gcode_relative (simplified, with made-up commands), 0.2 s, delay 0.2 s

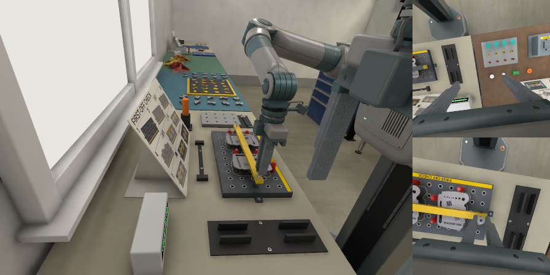R 511 50 79, 0 0 -100, 0 100 0, 23. L 570 431 313, 0 0 -100, 0 100 0, 128. Base. Camera 746 580 485, -9 -87 -49, -100 7 6

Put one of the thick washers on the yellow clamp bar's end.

T1 G91 G1 X0.1 Y0.4 Z-4.8 A0.0 B0.0 C0.0 S0.5
